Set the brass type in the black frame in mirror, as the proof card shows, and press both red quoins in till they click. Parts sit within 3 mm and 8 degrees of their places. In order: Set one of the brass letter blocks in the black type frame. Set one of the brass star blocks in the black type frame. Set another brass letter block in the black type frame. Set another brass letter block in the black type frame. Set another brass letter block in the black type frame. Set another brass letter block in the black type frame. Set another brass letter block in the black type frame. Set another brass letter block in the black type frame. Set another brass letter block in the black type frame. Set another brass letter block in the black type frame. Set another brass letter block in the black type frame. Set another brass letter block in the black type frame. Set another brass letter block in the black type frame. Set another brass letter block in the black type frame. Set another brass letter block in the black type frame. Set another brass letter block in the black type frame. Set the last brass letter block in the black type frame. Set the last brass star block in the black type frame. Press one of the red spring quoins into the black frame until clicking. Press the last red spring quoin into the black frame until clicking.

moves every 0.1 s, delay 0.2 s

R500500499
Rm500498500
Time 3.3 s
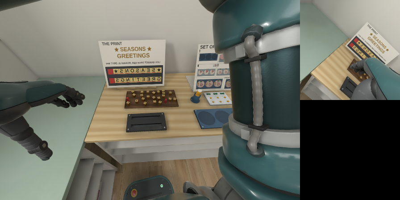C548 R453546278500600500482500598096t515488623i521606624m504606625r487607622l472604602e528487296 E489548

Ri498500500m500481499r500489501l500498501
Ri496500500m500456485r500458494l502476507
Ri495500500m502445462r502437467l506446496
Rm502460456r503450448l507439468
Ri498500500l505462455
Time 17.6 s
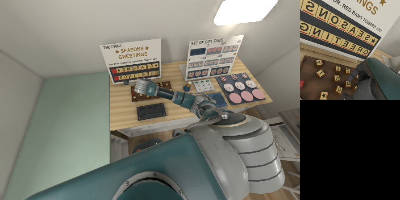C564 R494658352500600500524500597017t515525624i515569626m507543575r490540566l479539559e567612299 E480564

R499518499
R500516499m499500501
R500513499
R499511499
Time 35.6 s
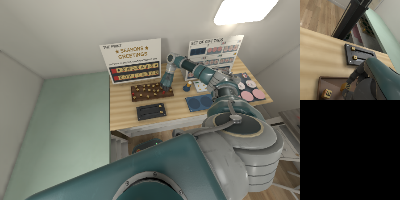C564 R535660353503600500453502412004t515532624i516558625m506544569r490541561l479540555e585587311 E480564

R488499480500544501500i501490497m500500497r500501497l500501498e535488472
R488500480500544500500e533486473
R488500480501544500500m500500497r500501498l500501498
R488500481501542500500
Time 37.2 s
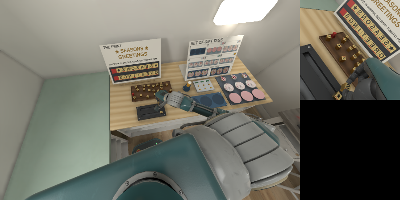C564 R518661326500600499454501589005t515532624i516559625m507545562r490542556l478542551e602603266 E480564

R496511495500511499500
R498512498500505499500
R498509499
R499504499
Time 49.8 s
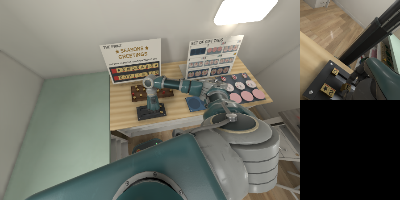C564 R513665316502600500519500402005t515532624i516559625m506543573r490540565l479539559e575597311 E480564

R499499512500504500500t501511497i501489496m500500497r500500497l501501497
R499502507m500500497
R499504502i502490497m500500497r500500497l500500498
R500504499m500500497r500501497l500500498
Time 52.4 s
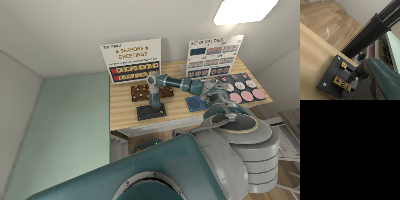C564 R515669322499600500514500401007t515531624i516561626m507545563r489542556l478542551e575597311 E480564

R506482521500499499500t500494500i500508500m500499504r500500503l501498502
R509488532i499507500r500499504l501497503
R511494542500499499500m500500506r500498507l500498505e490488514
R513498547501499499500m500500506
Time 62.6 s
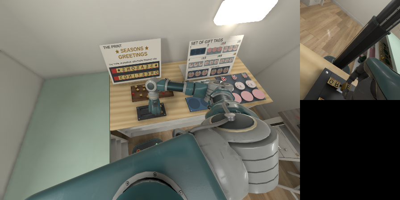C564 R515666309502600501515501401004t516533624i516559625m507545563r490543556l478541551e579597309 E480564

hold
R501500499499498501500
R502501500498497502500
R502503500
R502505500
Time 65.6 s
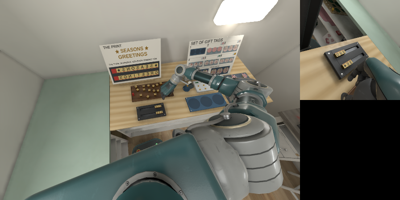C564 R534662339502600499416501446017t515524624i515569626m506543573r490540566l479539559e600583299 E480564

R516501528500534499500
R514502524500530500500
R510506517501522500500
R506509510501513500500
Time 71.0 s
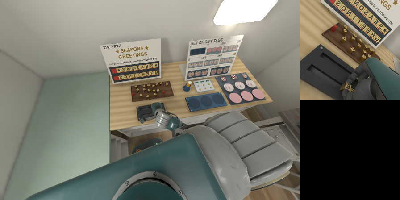C564 R511668310501600501482499598004t516532624i516558626m507545563r490542556l478541551e590615250 E480564

R501502500
hold
R500500499
hold
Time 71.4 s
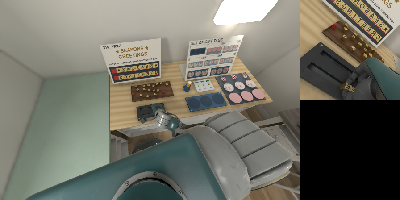C564 R511669310501600501482499598004t516532624i516558626m507545563r490542556l478541551e590615249 E480564

hold
Rt501509498i501492497r500501500
R499500499499500499500t500503499i500497499
R499499499498500499500t500499500i500501500r500499500
R499495499i500501500r500499500
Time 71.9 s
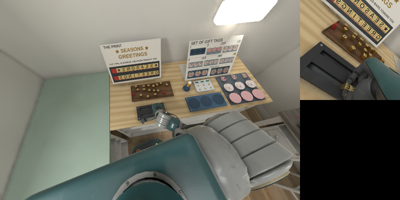C564 R511670310502600500482500598005t515532624i516559625m507545563r490543556l478541551e590615249 E480564

R497487503500502500500t500498500i500501500e499500506
R493480509500504500500t500498500i500502500
R484482521500509500500t500494500i499507500m500500502r500500502l500499501
R477489532500513500500t500494500i499509500m500499505r500500504l500499503
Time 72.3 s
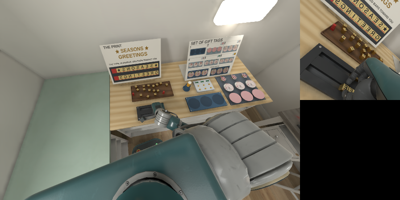C564 R510665311502600499485501599008t515530624i516561626m507545563r490542556l478541551e588616252 E480564

R471495541500517500500t500496500m500499504r500499503l500499503
R468498546500519500500i500503500m500499507r500499506l501499506
R467499548501520500500m500500504e437518531
R467499548501520500500m500501504r500499504e441510536
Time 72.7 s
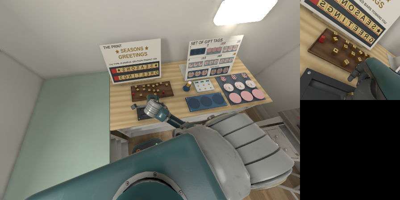C564 R499662327502600499507501600017t515525624i515569626m507543568r490541561l478540555e567627259 E480564

R467499547501520501500m500500502r500500502l500500502e448501544
R467499547501519501500m499500502r500500502e449495544
R471500543501518500500m499500502e451491536
R474502536501515500500m500500502
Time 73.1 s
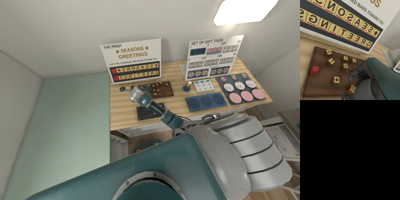C564 R486662347501600500535500594017t515524624i515569626m507543572r490540565l479539559e544628276 E480564

R482507524501511500500
R489509515501507500500
R495507506
hold
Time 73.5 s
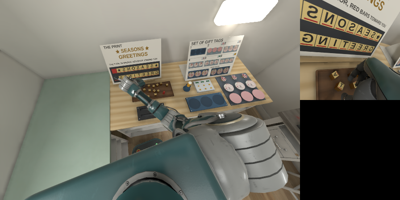C564 R479665359501600500551499586017t515524624i515570626m507543574r490540566l479539559e530625284 E480564

hold
R500499499500500500500
R500500499t500502500i500496500
R499504499500501500500t500504500i500494500
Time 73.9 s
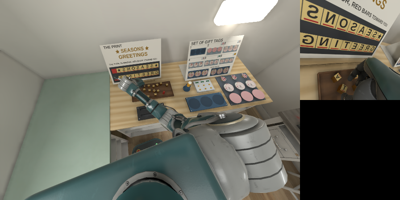C564 R478665360501600500551499586017t515524624i515570626m507543574r490540566l479539559e529625284 E480564

R498508498500502500500t500504500i500494500
R499510498500502500500t500504500i500494499
R499510498t500504500i501494500
R500507499i501495500
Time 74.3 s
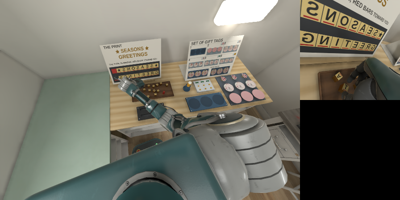C564 R478668359501600500553499585010t515529624i515563626m507543574r490540566l479539559e528625284 E480564

R500503499500499500500t500503500i501495500
R500500500500498500500t499500500i500498499
R500498500t500505499i500495498m500500499r500500499
R500493499t501509497i501491497m500500497r500500497l500500498
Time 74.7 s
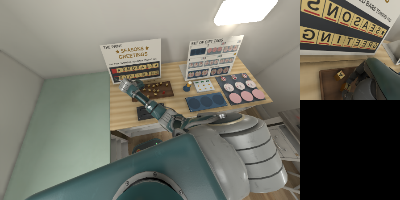C564 R478670360501600500552500585006t515530624i516559626m507543574r490540566l479539559e528625284 E480564

R500486498t502512496i502489496l501500497
R502481494500498500500m500500497r500500497
R506480488500495500500t501511497m500500497r500500497l501501498
R512484477500491500500m500500497l500500498
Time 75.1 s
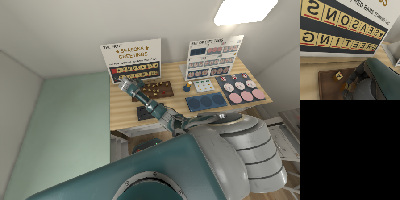C564 R478665359501600500551500586004t515532624i516558625m507543571r491540563l479539557e529625283 E480564

R518489467500487500500m500500497r500500497l500500498e537509482
R523494457500484500500e548508476
R526497452500482500500i501490497m500500497r499500497l500501498e554505471
R526500450500481500500e555500469
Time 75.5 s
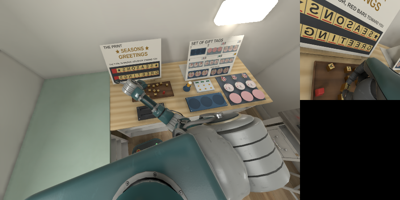C564 R485660347500600500535500594004t515532624i516558625m507544568r491540560l479540554e544628276 E480564

R526500450500481500500m500500497r500501498l500501498e557495471
R526500450500481499500e558489472
R526500451499481500500e557483474
R523501455499483500500i502489496m500501498r499501499l500501499e553479478
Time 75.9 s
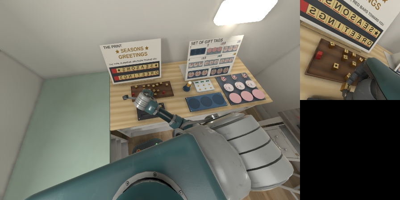C564 R496660327501600500509500600004t515532624i516558625m507544564r490541557l479541552e567627264 E480564

R520503461500485500500e546478483
R514506472500489500500e533482488
R509509482499493500500r500502499e521487493
R503511492e510493496
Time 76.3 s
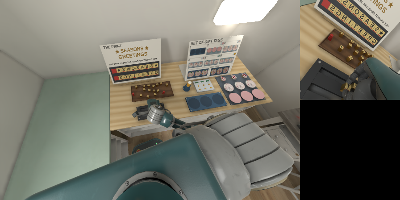C564 R505662311500600500487500599005t515532624i516558625m507545563r490542556l478542551e585619256 E480564

R500512497e503497498
hold
R500503500
R500500500
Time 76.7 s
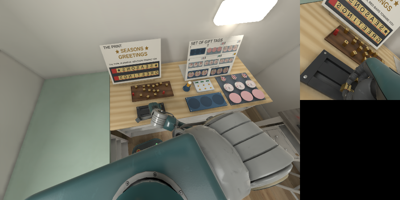C564 R506666308501600499484501599005t515532624i516558625m507545563r490543556l478542551e587617255 E480564

hold
R499499499501500500500
R499500499502500499500
R500501499504499498500
R501503500
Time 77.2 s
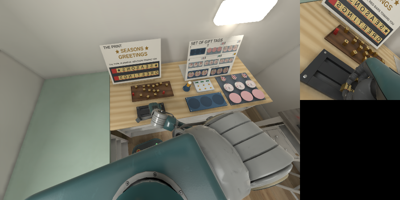C564 R506666309500600499485501599005t515532624i516558625m507545563r490543556l478542551e587617255 E480564

R502505500
R502507500
R502508500
R501506500
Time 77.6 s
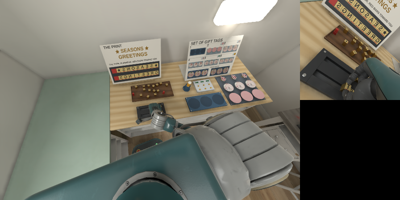C564 R507668309502600503484498599005t515532624i516558625m507545563r490543556l478542551e588617254 E480564

R501502500
hold
hold
hold
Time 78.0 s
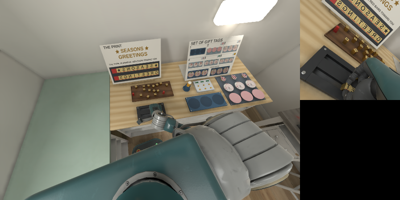C564 R507670309502600503484498599005t515532624i516558625m507545563r490543556l478542551e588617254 E480564

R500500499498500500500t501506499i501495499
R500500499497500499500t501500500i500499500
R499498499t500499500i500501500
R499495499499500500500t500498500i500501500
R497487501499496500500t500498500i500502500
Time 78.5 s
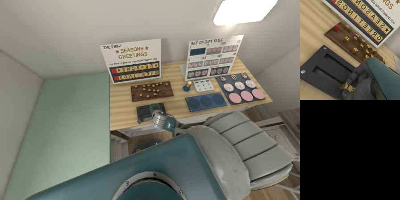C564 R508670309503600500484500599006t516531624i516559626m507545563r490543556l478542551e588617255 E480564

R494480507500491500500t500497500i500502500
R489482518500482500500t500494500i499509500m500499504r500498504l501498502
R484488526500474500500t500496500r500499503l501498503
R479495533499466500500m500499508r500498507l501498506
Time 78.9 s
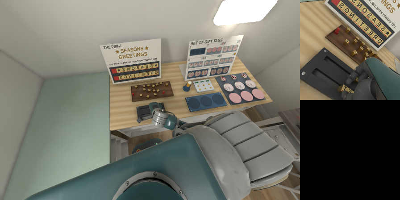C564 R506664311503600500475501597011t515528624i516561626m507545563r490543556l478542551e590615261 E480564

R476498537499461501500r500500504
R476499540499459501500m499500503r500500504l500499503
R477499540499460501500m499500502r500500502l500500502
R477499540499460501500m500500502r500500502l500500502
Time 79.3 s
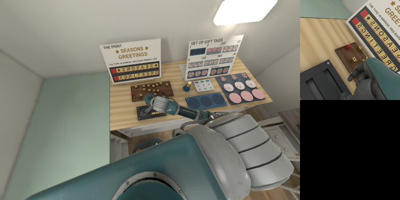C564 R498662325503600500432502573017t515525624i515569626m507543571r490541563l479539557e591607284 E480564

R476499540499460501500
R477499540500460501500m500500502r500499501
R477499539500461501500r500499501
R477499539499460501500
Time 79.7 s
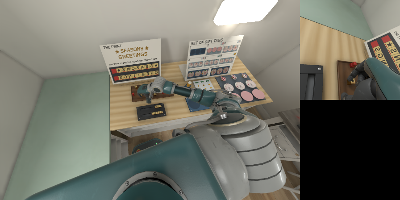C564 R489663341504600499403504525017t515524624i515569626m507543572r490541565l479539559e581599305 E480564

R476498539499460501500m500501501
R476499535499463501500r500500501
R479502530500467501500
R486506521500476500500
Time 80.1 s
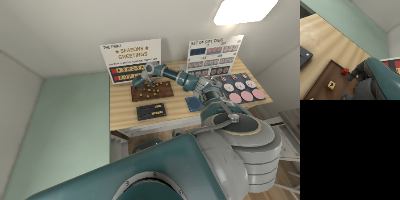C564 R480662358503600499405503470017t515524624i515569626m506543574r490540565l479539559e557596319 E480564

R492509513501485500500
R497508505501493500500
hold
R500500499
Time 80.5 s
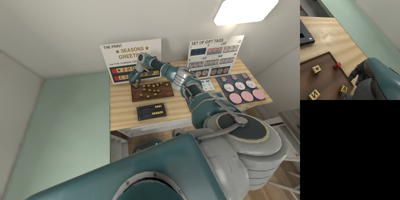C564 R475665366502600499418502443017t515524624i515569626m506544574r490540566l479539559e540593323 E480564

hold
hold
hold
hold
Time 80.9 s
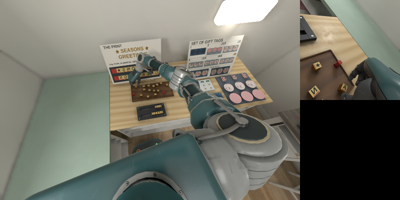C564 R475666367502600500418502442017t515524624i515569626m506544574r490540566l479539559e539593323 E480564

hold
R500499498
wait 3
R499503498500498500500t500504500i500493499
R499507498500497500500
R499510498t500504500i500494500
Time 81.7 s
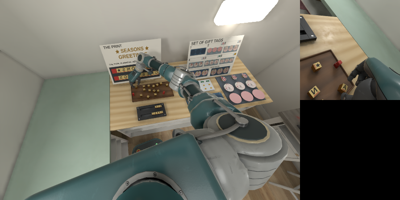C564 R475666367503600500418502442017t515524624i515569626m506544574r490540566l479539559e539593323 E480564

R500510498t499504500i500496500
R500507498i500496500
R499502499500501500500t500504500i501495500
R499499499500502500500t500504500i500495500
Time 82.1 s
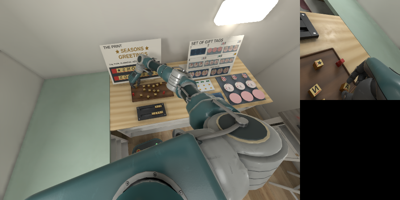C564 R475669366502600500420502440009t515529624i515562626m506544574r490540566l479539559e536594323 E480564

R499497498t500501500i500498500
R500492498t501505499i501495498m500500499r500500499
R500486498500501499500t501510497i502491496m500500497r500500497l501500497
R502481496500505499500t501512496i502490496
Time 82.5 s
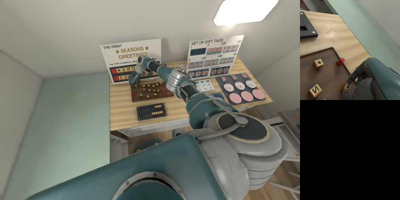C564 R475670366502600499419502442006t515531625i516559626m506544574r490540566l479539559e537594323 E480564

R505480491501509500500t501513496i501489496m500500497r500500497
R511483485501518500500t501512497m500500497r500500497l501500498
R516489478500526500500m500500497r500500497l500500498
R520494472500534500500m500500497r500500497l500500498
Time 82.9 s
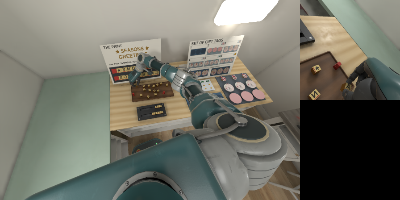C564 R476663364503600500414503449004t515532624i516558625m506544571r490540563l479539556e550595321 E480564

R522498468500538500500m500500497r500500497l500500498e564502474
R522499467500540501500
R521499467500539501500m500500497r500501497l500501498
R520499467500539501500
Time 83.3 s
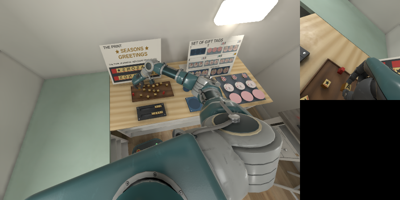C564 R483661355504600500401504489004t515533624i516558625m507544568r490540560l479539554e570597314 E480564

R520500468499539500500m500500497
R521500468500539500500
R522500468500540500500m500501498r499501499l500501499e518520456
R522499469501541500500
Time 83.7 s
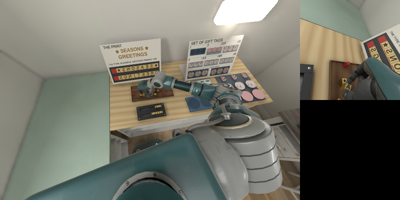C564 R492661342502600499410503543004t515533624i516558625m507544564r490541557l479540552e587597302 E480564

R523500469500542500500
R521501472500539499500r500502499l500501500
R519503474500534499500
R514506481500525499500
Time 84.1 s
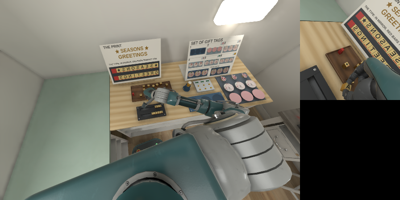C564 R502660328500600499454501589005t515533624i516558625m507545563r490542556l478541551e592608279 E480564

R509510487500516499500
R504513493500508498500
R501513497
R500508499500501499500
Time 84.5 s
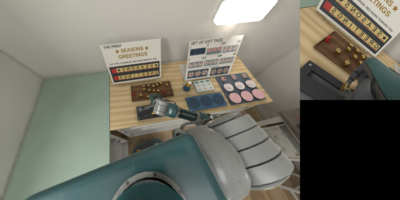C564 R507663321499600499483501599005t515533624i516558625m507545563r490543556l478542551e591613270 E480564

R499504499
hold
hold
R500500499500499499500
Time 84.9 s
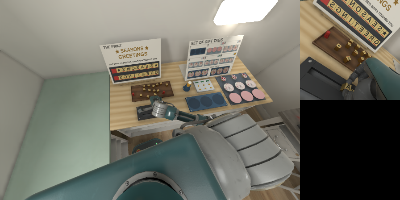C564 R508666321501600499485501599005t515533624i516558625m507545563r490543556l478542551e590613269 E480564

R500501499
R501503500500499499500
R502505500
R502507499
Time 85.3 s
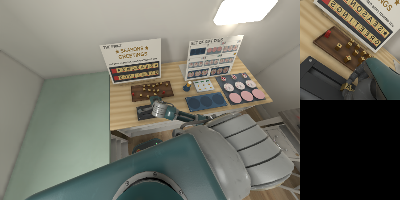C564 R508666321501600499484501599005t515533624i516558625m507545563r490543556l478542551e590613270 E480564

R502508499e503497501
R501506499
R501502500
hold
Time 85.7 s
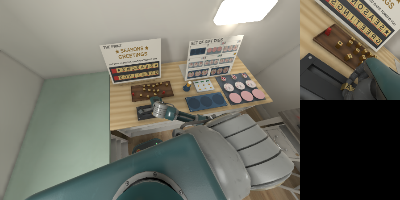C564 R509669321502600499483501599005t515533624i516559625m507545563r490543556l478542551e590613270 E480564

hold
R500499499
hold
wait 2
R499501499t501506498i501494498
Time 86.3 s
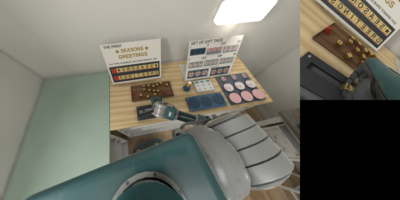C564 R509669321502600499483501599005t515533624i516559625m507545563r490543556l478542551e591613270 E480564

R500501498t500501500i500499500
R500498498t500499500i500501500
R500494498t500499500i500502500
R501487503500499500500t500498500i500502500
R503480510t500497500i499502500
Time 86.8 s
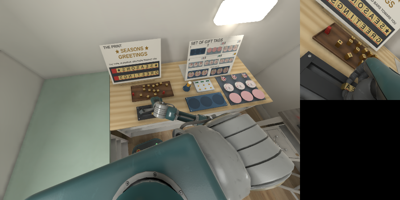C564 R509669321502600499483501599007t514531625i516561625m507545563r490543556l478542551e591612270 E480564

R506482523500497500500t500493500i499508500m500499504r500498504l501498502
R509488533500495500500r500499503l500499503
R513494543500495500500m500499507r500498507l501498506
R514497548500494500500i500502500r500500504l500500504
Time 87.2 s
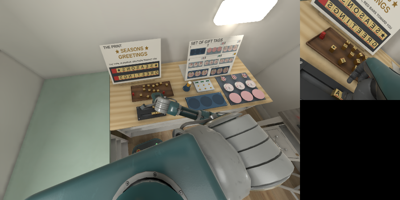C564 R512662330502600499479501598016t514525625i515567625m507544566r490542558l478541553e594608276 E480564

R514498551500494501500m499501504r500500504l500500502
R515499552500494501500m499500502r500500502l500500502e504482525
R515499551500493501500t501500500m500500502r500500502
R515499550501493500500m500500502
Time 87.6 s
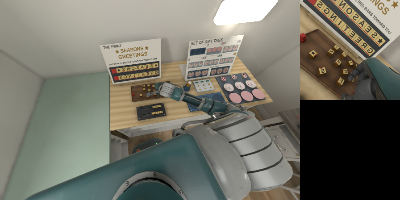C564 R517662348501600499473502596018t514524624i515569625m506544570r490542563l478540557e595604283 E480564

R513499545501495500500m500500502r500499501l501500501
R511501538501496501500m500500502r500499501
R508506527500496501500
R505509516r500500501l500499501
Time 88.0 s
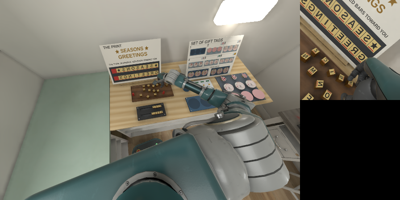C564 R524662370501600499464502593018t515524624i515570625m506544573r490541565l479540559e593598294 E480564

R502507507m500500501r500500501
hold
hold
hold
